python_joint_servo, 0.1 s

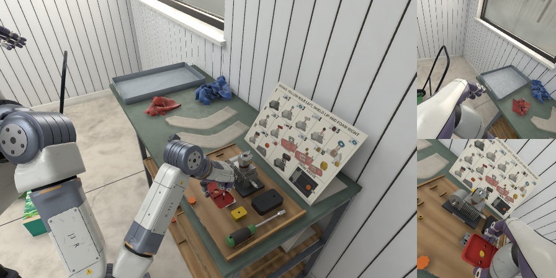R joints -33 25 57 135 34 -90 24, 259 -540 151, 0 0 -100, 70 -72 0, 49, tips 15 14 124, 24 78 125, 6 79 125, -10 42 56, -22 41 51. L joints 47 71 -15 121 80 -73 85, 517 273 437, 25 -72 -64, -91 -41 11, 96, tips 15 12 123, 21 -106 124, 4 -106 125, -13 -107 122, -28 -104 102. Torso joints 789. Camera -219 -630 739, 75 18 -63, 23 -97 0
right.servo_j([-0.567, 0.438, 1.003, 2.364, 0.587, -1.576, 0.421])
right.gripper.move(0.049)
right.move_thumb(0.015, 0.014, 0.124)
right.move_index(0.024, 0.078, 0.125)
right.move_middle(0.006, 0.079, 0.125)
right.move_ring(-0.010, 0.042, 0.056)
right.move_little(-0.022, 0.041, 0.051)
left.servo_j([0.826, 1.240, -0.263, 2.119, 1.393, -1.272, 1.487])
left.gripper.move(0.096)
left.move_thumb(0.015, 0.012, 0.123)
left.move_index(0.021, -0.106, 0.124)
left.move_middle(0.004, -0.106, 0.125)
left.move_ring(-0.013, -0.107, 0.122)
left.move_little(-0.028, -0.104, 0.102)
torso.move(0.789)

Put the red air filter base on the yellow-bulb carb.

right.servo_j([-0.448, 0.603, 0.931, 2.274, 0.589, -1.659, 0.491])
right.gripper.move(0.034)
right.move_thumb(0.015, 0.028, 0.122)
right.move_index(0.023, 0.070, 0.124)
right.move_middle(0.006, 0.071, 0.123)
right.move_little(-0.021, 0.042, 0.051)
left.servo_j([0.827, 1.238, -0.265, 2.117, 1.392, -1.273, 1.486])
